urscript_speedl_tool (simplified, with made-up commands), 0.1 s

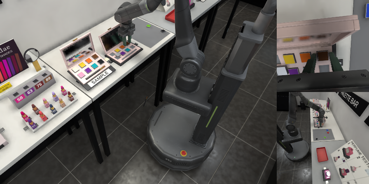R -64 823 1115, 0 100 0, 65 0 76, 36. Camera 1708, 1 77 64, 100 -1 0

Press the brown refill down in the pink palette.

speedl(in_tool([0.000, 0.000, 0.000, 0.00, 0.00, 0.00]), a=5)
rq_move(172)
